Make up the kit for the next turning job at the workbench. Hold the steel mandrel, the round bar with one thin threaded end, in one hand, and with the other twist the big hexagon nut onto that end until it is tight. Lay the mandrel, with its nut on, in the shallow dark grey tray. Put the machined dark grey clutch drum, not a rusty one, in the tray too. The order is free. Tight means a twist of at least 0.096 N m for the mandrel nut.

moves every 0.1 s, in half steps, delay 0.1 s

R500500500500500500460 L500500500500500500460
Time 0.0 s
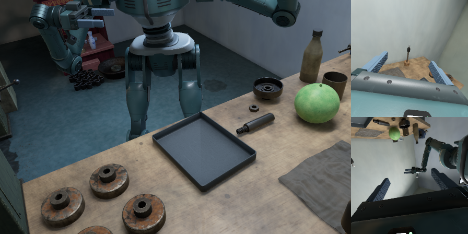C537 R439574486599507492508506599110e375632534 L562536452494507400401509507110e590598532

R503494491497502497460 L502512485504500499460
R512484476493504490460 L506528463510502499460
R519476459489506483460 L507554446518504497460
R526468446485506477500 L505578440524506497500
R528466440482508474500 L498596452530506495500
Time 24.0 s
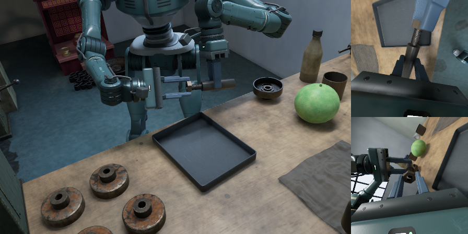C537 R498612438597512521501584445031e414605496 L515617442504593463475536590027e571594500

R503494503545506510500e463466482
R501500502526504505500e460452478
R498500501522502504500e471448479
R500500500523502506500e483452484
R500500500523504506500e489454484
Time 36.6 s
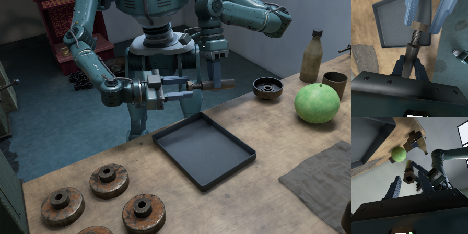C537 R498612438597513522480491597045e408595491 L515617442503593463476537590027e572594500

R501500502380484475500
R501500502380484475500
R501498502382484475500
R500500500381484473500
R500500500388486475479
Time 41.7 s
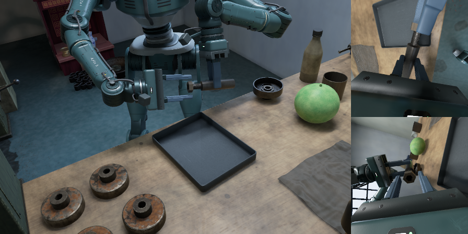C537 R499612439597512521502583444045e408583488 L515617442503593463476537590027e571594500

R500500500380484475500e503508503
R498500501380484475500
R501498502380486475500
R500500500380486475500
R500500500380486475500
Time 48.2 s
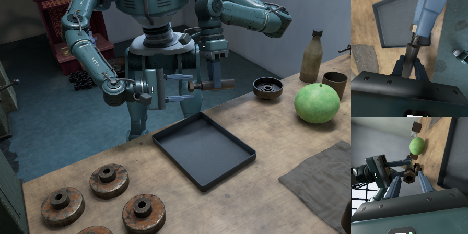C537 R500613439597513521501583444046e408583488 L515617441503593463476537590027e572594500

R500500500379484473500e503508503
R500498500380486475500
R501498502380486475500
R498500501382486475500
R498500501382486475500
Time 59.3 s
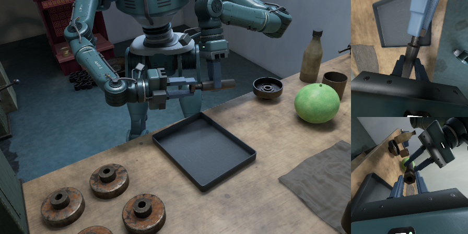C537 R501613439597513522519406471030e410590490 L515617442504593463476537590027e572594500

R500498500619516523504
R500500500620516525500
R502500499620516525500
R502500499620516525500
R502500499619516527500
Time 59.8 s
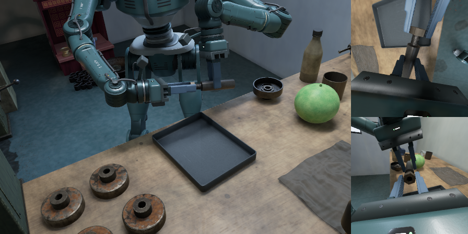C537 R501613439597511522523489403030e410587489 L515617441503593463476537590027e572594500

R501500502619516527500
R501500502618516525500
R501500502620514525500
R501500502620514525500
R501500502620514525500e508482498
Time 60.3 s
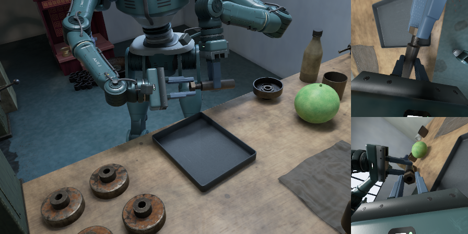C537 R501613438597512521504577437030e410584488 L515617442503593463476537590027e572594500

R501500502620514525500
R501500502611512523516
R501500504571508514500
R501498502527504507500
hold
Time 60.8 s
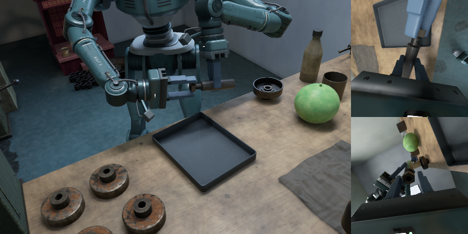C537 R501613439597512521484597518045e411581488 L515617441503593463475537590027e572594500

R500498500500500500500
R500500500
hold
hold
hold
R500498500451494489500
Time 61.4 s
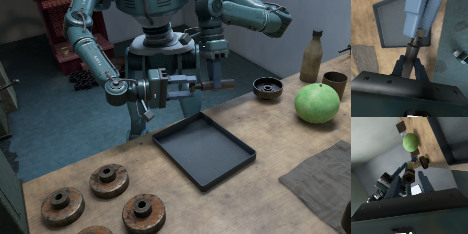C537 R501613439597513521483597518046e411581488 L515617441503593463475537590027e572594501

R500500500402488479500
R498500501382486475500
R498500501382486475500
R500498500380484475500
R500500500380484475500
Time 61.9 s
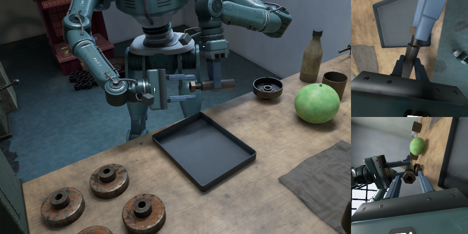C537 R501613439597512521502583444046e410584488 L515617441503593463475537590027e572594501

R500500500380486475500
R500500500379486473500e498506501
R500500500379484473500
R500498500380484475500
R499498502382486475500
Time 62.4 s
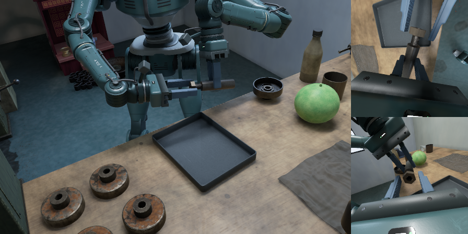C537 R501613438597512521524476406046e410587489 L515617441503593463475537590027e572595500

R498500501380486475500
R500500500380486475500
R501500502380486475500
R501500502381484473500
R498500501380484475500
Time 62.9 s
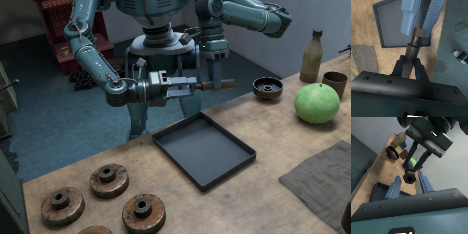C537 R501613439597512521518406472046e410590490 L515617441503593463475537590027e572595500

R500500500380486475500
R500498500379486473500
R501500502381484473500
R501500502380484475500e501502504
R501500502380486475500
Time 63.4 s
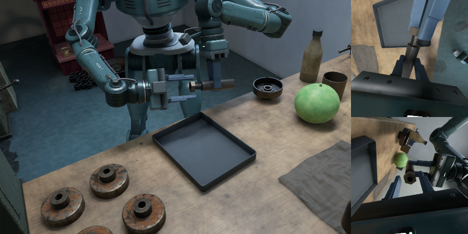C537 R501613439597512522489439579046e411593491 L515617441503593463475537590027e572594500

R498500501380486475500
R498500501382486475500
R500498500382484475500
R500500500380484475500
R501500502379484473500
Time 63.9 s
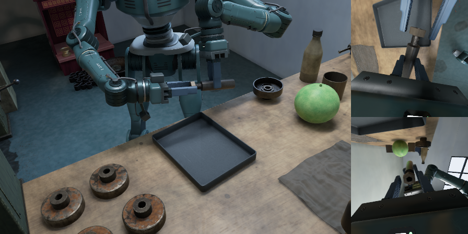C537 R501613438597513522475544586046e411595492 L515617441503593463475537590027e572594500

R501500502379486473500
R500500500389486477479
R498500501429492486500
R501500502473496493500
R498500501
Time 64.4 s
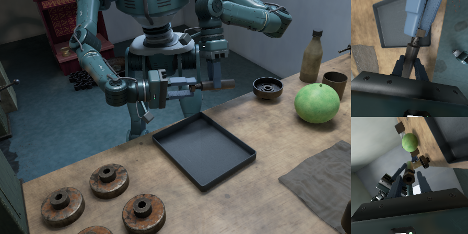C537 R501613439597512521484597518032e412598493 L515617442503593463476536590027e572594500

hold
hold
R499500502507502502500
R499500502547506511490
R501500502594510520500
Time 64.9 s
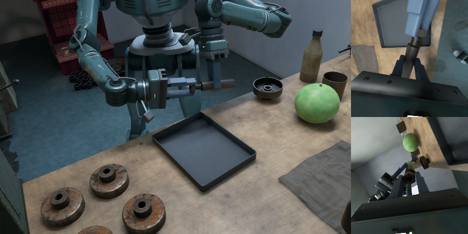C537 R501613438597512521484597520031e412598493 L515617441503593463476536590027e571594500

R500500500616514524500e496482493
R501500502618514525500
R499500502620514525500
R501498502620514525500
R501498502620514525500
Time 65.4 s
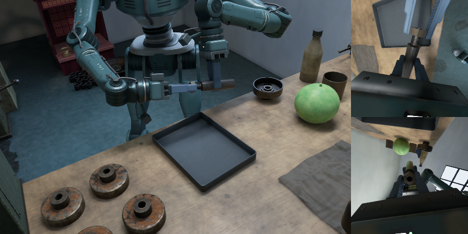C537 R501613439597513522476522594031e411594491 L515617442504593463476537590027e571594500

R500498500620516525500
R501498502620516525500
R500498500619516523500
R500498500619516523500
R500498500620516525500
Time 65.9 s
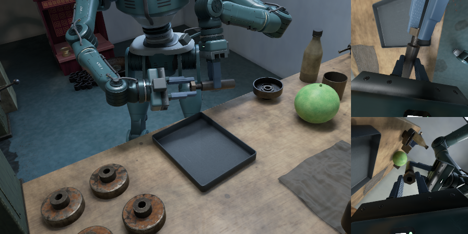C537 R502613439597513522496423563031e411592490 L515617441504593463476537590027e571594500

R500498500620516525500
R500500500619516523500
R500500500619516523500e497488497
R500498500620516525500
R500498500620516525500
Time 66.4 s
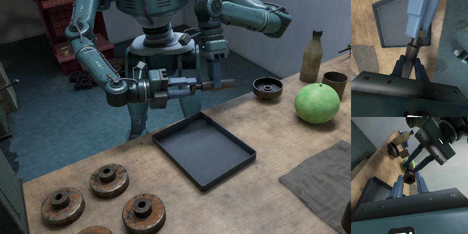C537 R502613439597512522519406471031e411590490 L515617441504593463476537590027e571594500

R502498499620518525500
R502500499620518525500
R502500499620518525500
R502500499618518525500
R502500499618518525500
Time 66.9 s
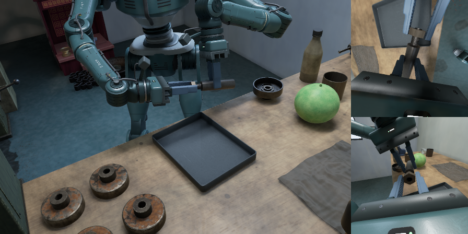C537 R502613439597512522522500402031e410586489 L515617441503593463477537590027e572594500

R502500499620518525500
R502500499620516525500
R502500499618516525500e504480499
R502500499618516525500
R501500502619516527500
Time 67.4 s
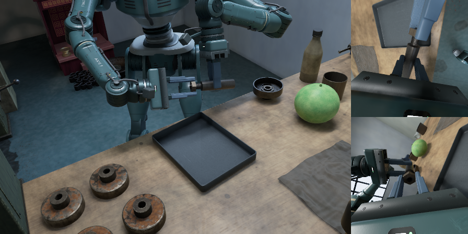C537 R502613439597512522499589455031e412582488 L515617441502593463476537590027e572594501

R501500502612516525515
R501500502572510516500
R500500500527504507500
hold
hold
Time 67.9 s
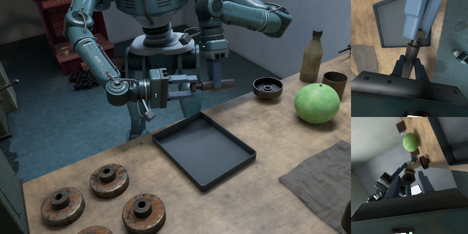C537 R502613439597513521483597518046e412581488 L515617441503593463475537590027e572594500

hold
R500498500451494489500
R500500500404488478500
R500500500382486475500
R500500500380486475500
R500498500380484475500
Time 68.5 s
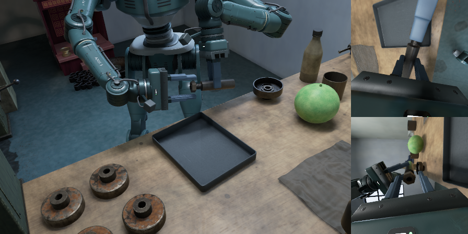C537 R502613439597512521496593464046e411583488 L515617441503593463475537590027e572594500

R500500500380484475500
R500500500380484475500e499508504
R498500501381486473500
R498500501381486473500
R500500500380486475500
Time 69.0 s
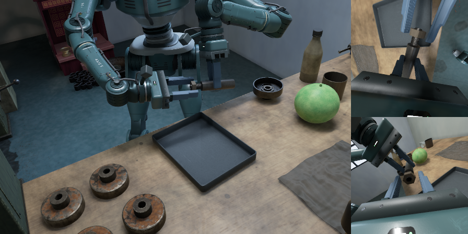C537 R502613439597512521520509402046e411586489 L515617441503593463475537590027e572594500

R500498500380486475500
R501500502380484475500
R501500502380484475500
R501498502380486475500e499504498
R499500502379486473500
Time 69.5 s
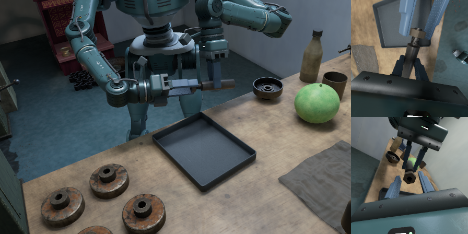C537 R502613439597512522521415452046e411590490 L515617441503593463475537590027e572594500

R498500501379486473500
R500500500382486475500
R500498500382486475500
R501500502380484475500
R501500502380484475500
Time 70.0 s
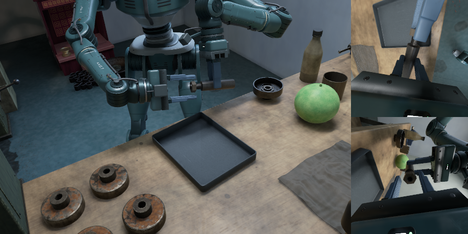C537 R502613439597512522498417555046e411592490 L515617441503593463475537590027e572594500

R501500502380486475500
R498500501379486473500
R498500501379484473500
R500498500380484475500e502502501
R500500500382486475500
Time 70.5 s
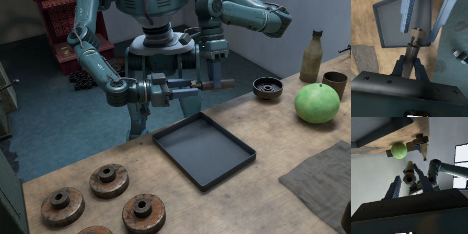C537 R502613439597512522476524594046e412595492 L515617441503593463475537590027e572594500

R500500500382486475500
R501500502380486475500
R500498500387486477479
R498498501428490484500
R501500502473496493500
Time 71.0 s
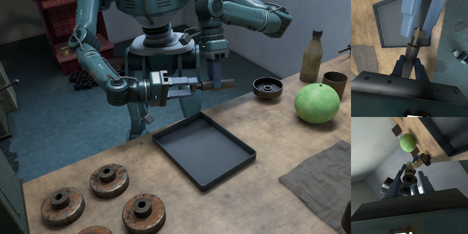C537 R502613439597513521481594530043e412597492 L515617441503593463475537590027e572594500

hold
hold
hold
R500500500507500502500
R500500500547506511490
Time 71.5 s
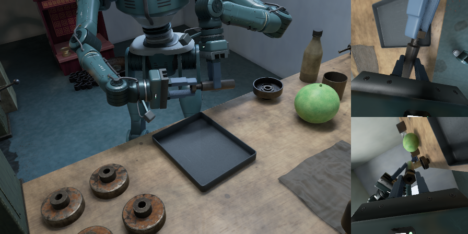C537 R502613439597512521484597519032e412597492 L515617442503593463476536590027e572594500

R501500502592512521500
R501500502616514524500
R501500502620514525500
R500500500620514525500e499484496
R501498502620514525500
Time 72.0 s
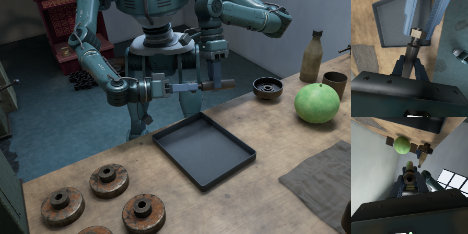C537 R502613439597513522475533591031e412595491 L515617441504593463476537590027e571594500

R501498502620514525500
R501498502620516525500
R501498502620516525500
R500498500619516523500
R500498500619516523500
